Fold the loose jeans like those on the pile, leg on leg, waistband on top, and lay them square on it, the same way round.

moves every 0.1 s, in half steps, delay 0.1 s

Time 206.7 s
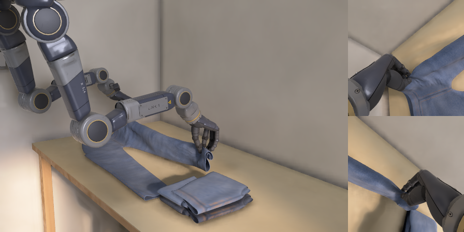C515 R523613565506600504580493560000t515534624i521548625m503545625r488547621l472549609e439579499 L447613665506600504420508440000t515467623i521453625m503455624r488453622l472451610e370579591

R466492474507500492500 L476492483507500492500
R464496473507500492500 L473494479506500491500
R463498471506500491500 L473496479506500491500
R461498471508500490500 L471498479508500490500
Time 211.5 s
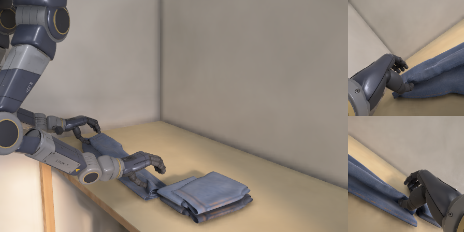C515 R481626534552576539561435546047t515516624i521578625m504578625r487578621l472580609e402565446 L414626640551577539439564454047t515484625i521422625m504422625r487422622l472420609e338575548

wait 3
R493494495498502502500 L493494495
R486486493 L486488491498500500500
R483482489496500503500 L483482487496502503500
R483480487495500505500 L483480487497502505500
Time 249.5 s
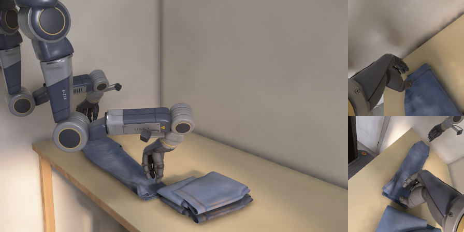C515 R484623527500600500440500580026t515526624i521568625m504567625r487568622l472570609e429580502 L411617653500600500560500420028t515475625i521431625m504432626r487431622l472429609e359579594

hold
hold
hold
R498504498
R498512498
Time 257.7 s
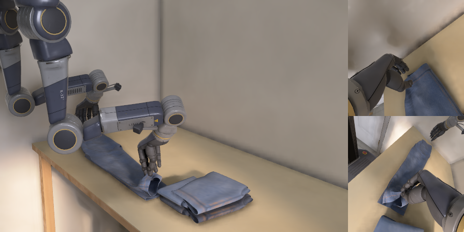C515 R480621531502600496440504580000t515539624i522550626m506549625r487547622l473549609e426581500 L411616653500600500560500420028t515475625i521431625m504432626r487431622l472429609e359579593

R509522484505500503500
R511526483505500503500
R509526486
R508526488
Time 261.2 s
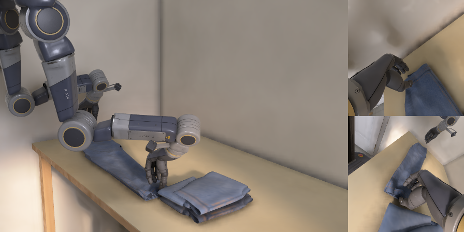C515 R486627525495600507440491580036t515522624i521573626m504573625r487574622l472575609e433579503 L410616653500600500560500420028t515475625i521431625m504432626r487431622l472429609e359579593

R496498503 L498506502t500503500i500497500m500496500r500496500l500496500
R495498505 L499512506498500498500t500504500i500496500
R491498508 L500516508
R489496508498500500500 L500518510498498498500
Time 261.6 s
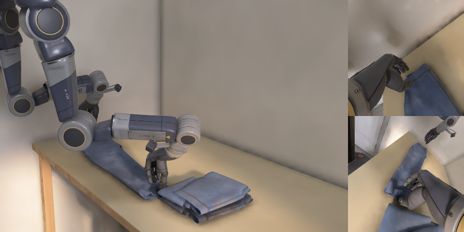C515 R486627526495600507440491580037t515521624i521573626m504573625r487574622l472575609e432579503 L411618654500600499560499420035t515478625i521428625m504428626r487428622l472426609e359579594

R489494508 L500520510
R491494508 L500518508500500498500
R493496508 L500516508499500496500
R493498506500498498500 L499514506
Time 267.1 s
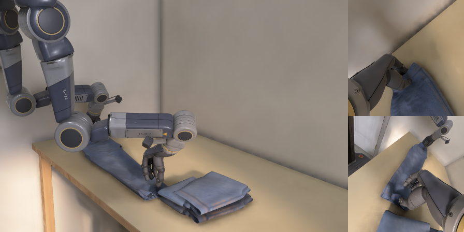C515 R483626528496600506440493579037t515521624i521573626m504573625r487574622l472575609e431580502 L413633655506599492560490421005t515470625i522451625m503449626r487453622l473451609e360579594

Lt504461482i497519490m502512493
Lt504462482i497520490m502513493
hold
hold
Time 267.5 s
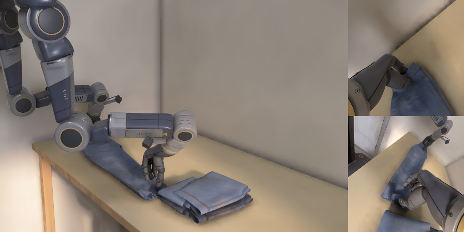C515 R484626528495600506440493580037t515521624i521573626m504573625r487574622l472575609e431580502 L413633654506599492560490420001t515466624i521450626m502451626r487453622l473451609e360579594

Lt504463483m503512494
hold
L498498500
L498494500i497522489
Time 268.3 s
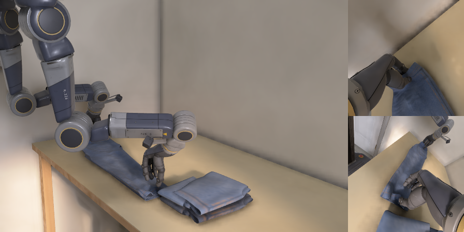C515 R484626528495600506440493579037t515521624i521573626m504573625r487574622l472575609e431580502 L413630655504600494560492421001t516466625i522450626m505450627r487453622l473451609e360579594

L493482508505500503500
R498500498 L492484510505500503500
L490488512505500503500
L490490512505500503500
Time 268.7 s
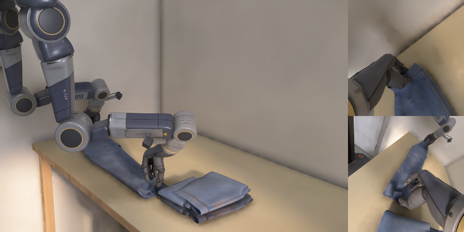C515 R483626528495600506440493579037t515521624i521573626m504573625r487574622l472575609e430580502 L411627658501600497561497420001t516466625i522450626m505450627r487453622l473451609e360579595

L490490512505500503500
L490492512
L492496510502500502500
hold
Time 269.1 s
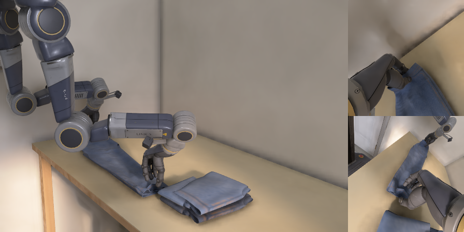C515 R483626528495600506440493579037t515521624i521573626m504573625r487574622l472575609e430580502 L409626660500600499561500420001t516466625i522449626m505450627r487453622l473451609e360579595

hold
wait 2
R496502503t500498500i500502499m500502500r500502500l500502500
R493504508
R492508510i500501500
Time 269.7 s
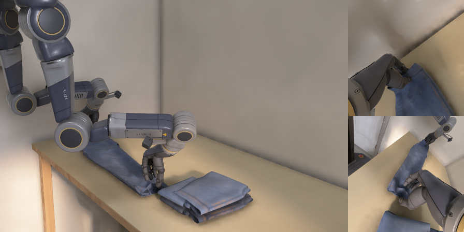C515 R483626529495600506440493579040t515520624i521574625m504574625r487575622l472577609e430580502 L409626660500600500561500420001t516466625i522449626m505450627r487453622l473451609e360579595

R493512508
R495516505
R498518500
R500516498
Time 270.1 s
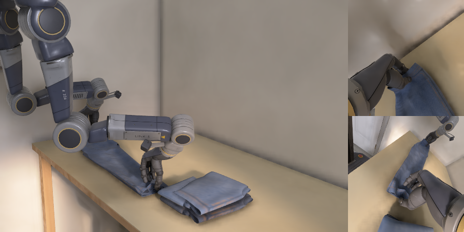C515 R482630530495600506440493579040t515519624i521574625m504574625r487575622l472577609e429580502 L409626660500600500561500420001t516466625i522449626m505450627r487453622l473451609e360579595

R500512498
R498506498
hold
R498500500
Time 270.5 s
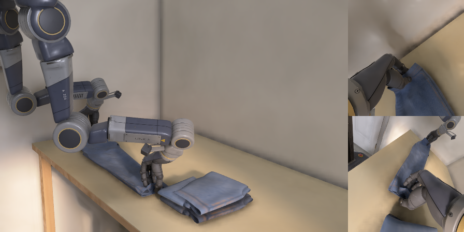C515 R482632530495600506440493580040t515519624i521574625m504574625r487575622l472577609e429580502 L409626660500600500561500420001t516466625i522449626m505450627r487453622l473451609e360579595

hold
hold
R500502498
R498504498
R498506500
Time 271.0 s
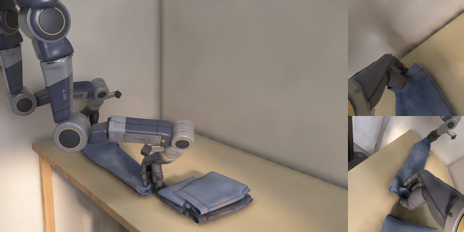C515 R482632530496600506440493580040t515519624i521574625m504574625r487575622l472577609e429580502 L409626660500600500561500420001t516466625i522449626m505450627r487453622l473451609e360579595

R498508500
R498506500
R498504498
Ri500501500 L500498500
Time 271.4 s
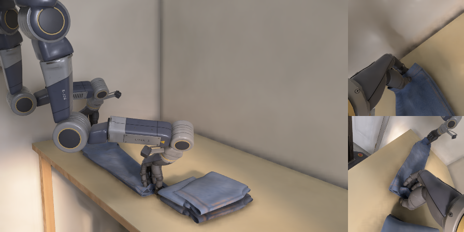C515 R482633531496600506440493579040t515519624i521574625m504574625r487575622l472577609e429580502 L409626660500600500561500420001t516466625i522449626m505450627r487453622l473451609e360579595

R498506498
hold
R498504498t500500501m499501501
Ri501501500
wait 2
Ri500501500
Rt499499500
Rm501501501
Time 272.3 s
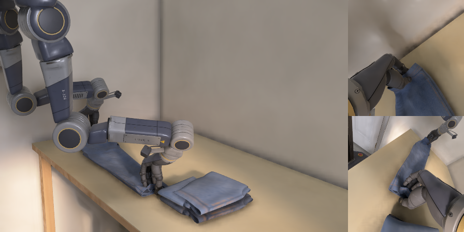C515 R482633531496600506440493580040t515520625i521575625m504574626r487575622l472577609e429580502 L409626660500600500561500420001t516466625i522449626m505450627r487453622l473451609e360579595

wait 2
R498506500502500502500t499505500i500496501m500494500r500494500l500495500
R496504503505500503500t500506500
R493504504505500505500i500495500m500494500r500494500l500495500
R493506504505500505500t500506499i500493499m500494499r500494500l500495500
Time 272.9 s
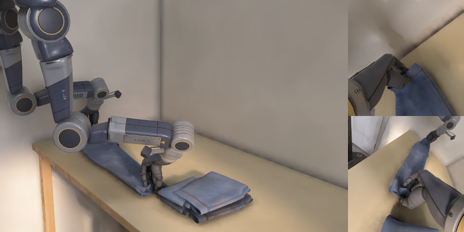C515 R482633531494600508440490579033t515522625i521570626m504569626r487569622l472572609e430580502 L409626660500600500561500420001t516466625i522449626m505450627r487453622l473451609e360579595

R493506506505500505500t500507499i500493499m500494499r500494500l500495500
R493506506507500505500m500494500r500494500l501495500
R493506506507500505500t500505500i500496500m500495500r500494500l501494500
R493504504507500505500t500505500i500496500m500495500r500494500l500495500
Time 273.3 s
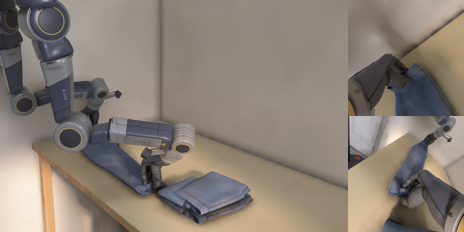C515 R481633533491599512440486579023t515525624i521563625m504562626r487562622l473566609e430580502 L409626660500600500561500420001t516466625i522449626m505450627r487453622l473451609e360579595

R493506506508500507500t500505500i500496500m500494500r500494500l500495500
R491506506508500507500t500506500i500496500m500495500r500494500l500495500
R491506506505500505500t500507500i500496501m500494500r500494499l500494500
R491506504505500505500t500507499i500496500m500494499r500494499l500494500
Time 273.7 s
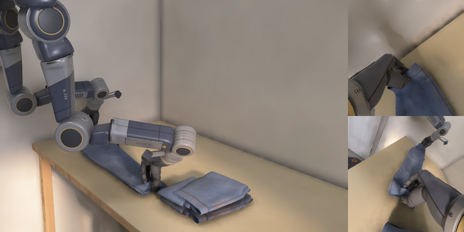C515 R480632534488598516441481578014t515529625i521559626m504556626r487554622l472559609e431580502 L409626660500600500561500420001t516466625i522449626m505450627r487453622l473451609e360579595

R491506506507500505500t500508500i500494500m500494500r500494500l500494500
R493504506507500505500t500508499i500493499m500494499r500495500l500494500
R493504504505500505500t500508500i500494500m500494500l500494500
Rt500503499i500494499
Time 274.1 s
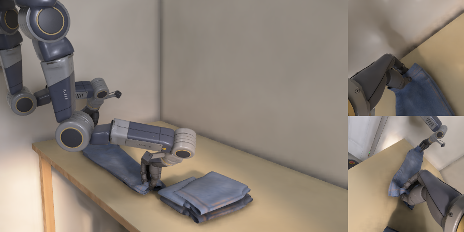C515 R479632535485597519442476577005t515532626i522553626m504551626r487548622l472551610e431580503 L409626660500600500561500420001t516466625i522449626m505450627r487453622l473451609e360579595

Rt500506499m500497499
Rt502521494i499491497m500494497
Rt504534487i498485493m501491495
Rt505542480i497480490m501489493
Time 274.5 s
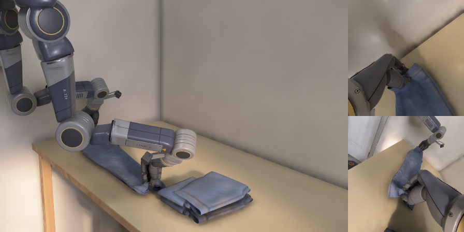C515 R479632535485597520442475577001t515534626i524550626m504550626r487547621l472549610e431580503 L409626660500600500561500420001t516466625i522449626m505450627r487453622l473451609e360579595

Rt505541480m502488493
Ri494483491
Ri496480491m503488494
hold
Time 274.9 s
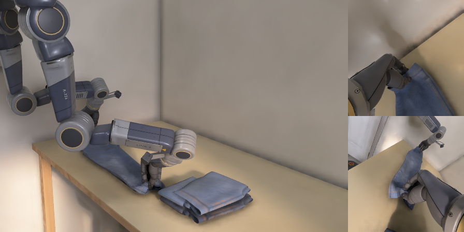C515 R479632535485597520442475577000t514536625i522550625m506551627r487547621l472549610e431580503 L409626660500600500561500420001t516466625i522449626m505450627r487453622l473451609e360579595

hold
Rm498486493
R495508497t505540480
Ri496480490
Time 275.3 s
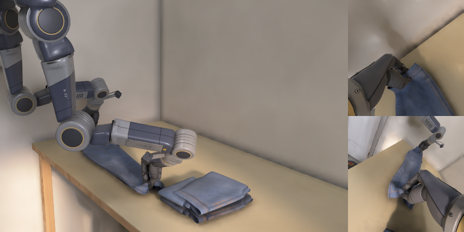C515 R479632535485597520442475577000t513537625i522549625m503550626r487547621l472549610e431580503 L409626660500600500561500420001t516466625i522449626m505450627r487453622l473451609e360579595

Rt506540480
hold
R500500500
R498494500498500498500
R494490501493500495500
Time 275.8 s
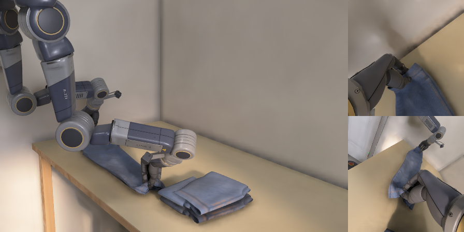C515 R479632536485597520442475577000t513537625i522550625m502549626r487547621l472549610e431580503 L409626660500600500561500420001t516466625i522449626m505450627r487453622l473451609e360579595

R491480506490500492500
R490470510490500490500
R488466513488500490500
R485466517488500490500
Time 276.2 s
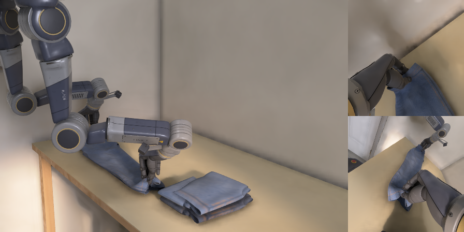C515 R477626537492599511440487579000t513537625i522550625m502549626r487547621l472549610e426581501 L409626660500600500561500420001t516466625i522449626m505450627r487453622l473451609e360579595

R484468520488500492500
R484472520488500492500
R483476518490500492500
R485482515493500495500
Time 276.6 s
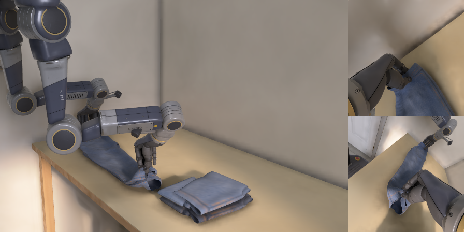C515 R474621541498600503440497580000t513538625i522550625m502549626r487547621l472549610e423581499 L409626660500600500561500420001t516466625i522449626m505450627r487453622l473451609e360579595

R490488510
R497494505500500498500
hold
hold
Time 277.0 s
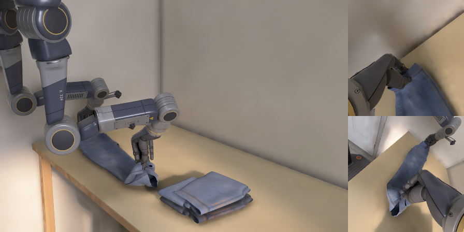C515 R473619543500600500440500580000t513538625i522549625m502549626r487547621l472549610e423581499 L409626660500600500561500420001t516466625i522449626m505450627r487453622l473451609e360579595

hold
R498500498
R496496501
R493488508498500498500
R489482515495500497500
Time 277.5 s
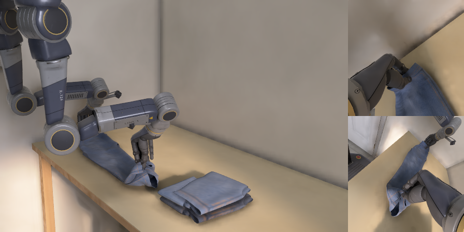C515 R472617544501600499440501580000t513538625i522549625m502549626r487547621l472549610e423581499 L409626660500600500561500420001t516466625i522449626m505450627r487453622l473451609e360579595

R484478520493500497500
R482476522493500495500
R481476526493500495500
R477478529493500495500
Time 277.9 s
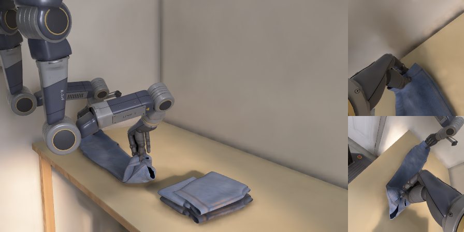C515 R469613549504600494440507580000t513538625i522549625m502549626r487547621l472549610e422581499 L409626660500600500561500420001t516466625i522449626m505450627r487453622l473451609e360579595

R476482532492500493500
R473486536490500492500
R471486539490500492500
R470488541488500492500
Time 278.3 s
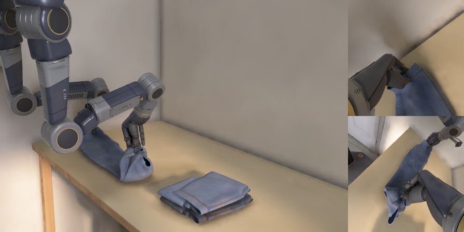C515 R464609557509599487440516579000t513538625i522549625m502549626r487547621l472549610e423581500 L409626660500600500561500420001t516466625i522449626m505450627r487453622l473451609e360579595

R468490543488500490500
R468496543490500490500
R468506541490500492500
R468516541490500492500
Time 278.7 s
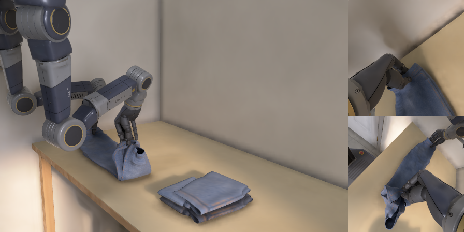C515 R457609566516596478442527577000t513538625i522549625m502549626r487547621l472549610e424580504 L409626660500600500561500420001t516466625i522449626m505450627r487453622l473451609e360579595

R468524541490500492500
R469526539491500494500
R471528537491500494500
R472528534492500491500
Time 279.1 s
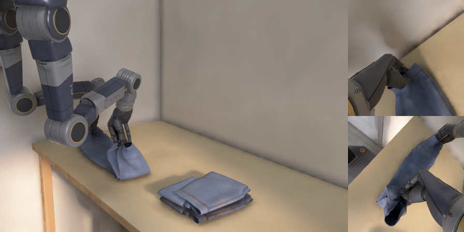C515 R451615575521593470444537574000t513538625i522549625m502549626r487547621l472549610e424579508 L409626660500600500561500420001t516466625i522449626m505450627r487453622l473451609e360579595

R472528532492500493500
R476528530492500493500
R479526527492500493500
R478526523495500495500
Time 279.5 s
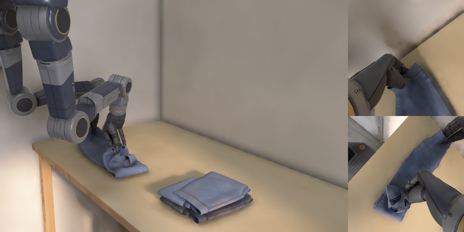C515 R445621582526590464446545571000t513538625i522549625m502549627r487547621l472549610e424578513 L409626660500600500561500420001t516466625i522449626m505450627r487453622l473451609e360579595

R482524520495500495500
R484522520495500495500
R485520517495500497500
R488516511
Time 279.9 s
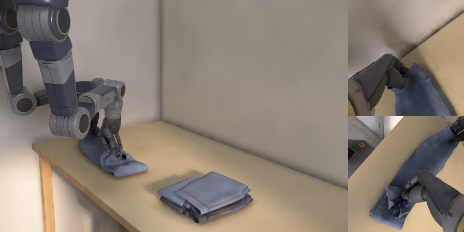C515 R442626586529587460448550569000t513538625i522549625m502549627r487547621l472549610e424577517 L409626660500600500561500420001t516466625i522449626m505450627r487453622l473451609e360579595

R495508503
hold
hold
hold
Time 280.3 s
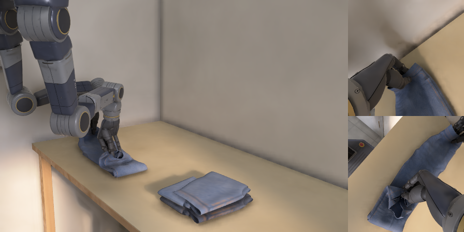C515 R441628587529587460448550569000t513538625i522549625m502549627r487547621l472549610e424577518 L409626660500600500561500420001t516466625i522449626m505450627r487453622l473451609e360579595

R500498498500500498500
Rt506536482i497481491m503489494r500501500l500501500
Rt504521491i498495498m502499497r500507501l498507501
Rt503499498i499509500m501511499r499516501l499515501
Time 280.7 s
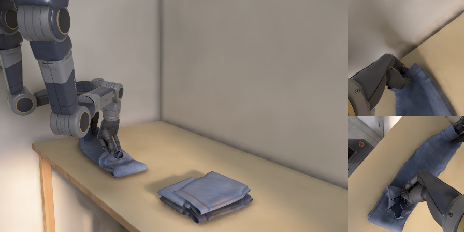C515 R441627587530587460448550569000t513538625i521550626m502551627r487549622l472551610e424577518 L409626660500600500561500420001t516466625i522449626m505450627r487453622l473451609e360579595

Rt502488500i500515501m501515499r500518500l500521500
Rt502484501i500516499m502515499r500513500l502514499
Ri500512499m501509500l501506499
Rt500496500i500504499m501503500r500502500l501501499
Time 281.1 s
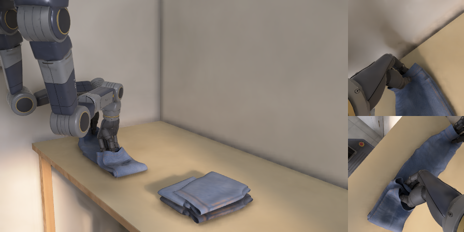C515 R441627587530587460448550569027t515526625i521568626m504568625r487567622l472570610e424577518 L409626660500600500561500420001t516466625i522449626m505450627r487453622l473451609e360579595

hold
Rt500501500
Ri500499500
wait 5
R498500500505500505500e493502497
R496498503512500510500e492504493
